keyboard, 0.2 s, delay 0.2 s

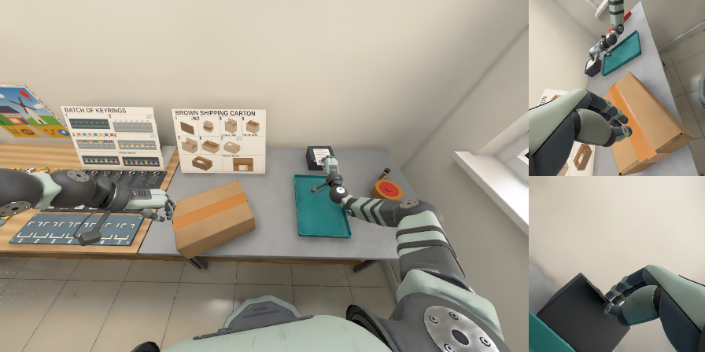R 280 595 588, 1 58 82, 1 -82 58, 4, tips 13 31 103, 18 46 105, 3 48 105, -11 45 103. L -271 439 224, -3 100 -2, -86 -4 -52, 3, tips 13 -32 105, 17 -48 106, 3 -48 105, -11 -48 102. Base. Head -8 50. Camera 673, 0 76 65, 100 0 0

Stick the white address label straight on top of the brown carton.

R> r14 s18 x4 index -1 -2 -1 middle 0 -1 0 ring 0 -1 -1 L> s1
